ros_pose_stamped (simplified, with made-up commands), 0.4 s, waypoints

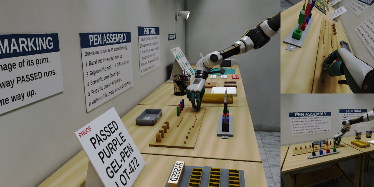R 379 -555 33, 4 1 -100, 97 24 4, 1, tips 15 39 125, 24 54 125, 6 56 125, -10 40 62, -21 39 56. Base. Camera 1478 355 394, -62 -76 -20, -77 64 -5
pose: {position: {x: 0.3792, y: -0.5549, z: 0.0333}, orientation: {x: 0.616, y: 0.788, z: 0.016, w: 0.015}}
gripper: {position: 0.0010}
thumb: {thumb_x: 0.0152, thumb_y: 0.0391, thumb_z: 0.1245}
index: {index_x: 0.0239, index_y: 0.0539, index_z: 0.1254}
middle: {middle_x: 0.0055, middle_y: 0.0564, middle_z: 0.1253}
ring: {ring_x: -0.0097, ring_y: 0.0403, ring_z: 0.0615}
little: {little_x: -0.0206, little_y: 0.0394, little_z: 0.0556}
base: {forward: 0.0000, left: 0.0000, turn_left: 0.000}

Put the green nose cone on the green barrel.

pose: {position: {x: 0.3792, y: -0.5557, z: 0.0474}, orientation: {x: 0.615, y: 0.788, z: 0.016, w: 0.015}}
gripper: {position: 0.0000}
thumb: {thumb_x: 0.0157, thumb_y: 0.0482, thumb_z: 0.1215}
index: {index_x: 0.0232, index_y: 0.0509, index_z: 0.1243}
middle: {middle_x: 0.0060, middle_y: 0.0518, middle_z: 0.1231}
ring: {ring_x: -0.0097, ring_y: 0.0408, ring_z: 0.0582}
little: {little_x: -0.0209, little_y: 0.0400, little_z: 0.0532}
base: {forward: -0.0002, left: -0.0003, turn_left: 0.001}
